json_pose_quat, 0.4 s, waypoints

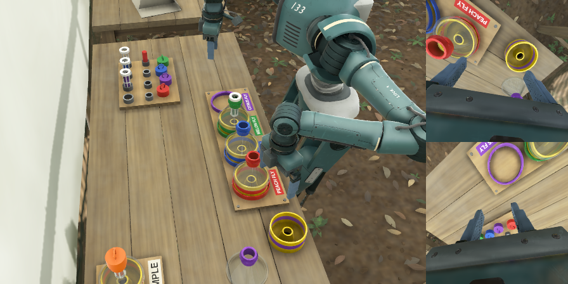R 328 -137 205, 1 0 -100, 34 94 1, 53. L 250 419 169, 0 -1 -100, -35 94 -1, 110. Base. Camera 541 1125 1053, -12 -69 -71, -99 17 0
{"right": {"position": [0.328, -0.137, 0.205], "rotation": [0.006, 0.175, 0.985, 0.003], "gripper": 0.053}, "left": {"position": [0.250, 0.419, 0.169], "rotation": [0.000, -0.178, 0.984, -0.004], "gripper": 0.110}, "base": [0.000, 0.000, 0.000]}

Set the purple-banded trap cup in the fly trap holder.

{"right": {"position": [0.361, -0.287, 0.188], "rotation": [0.006, 0.175, 0.985, -0.001]}, "left": {"position": [0.226, 0.494, 0.103], "rotation": [0.000, -0.178, 0.984, -0.001]}}
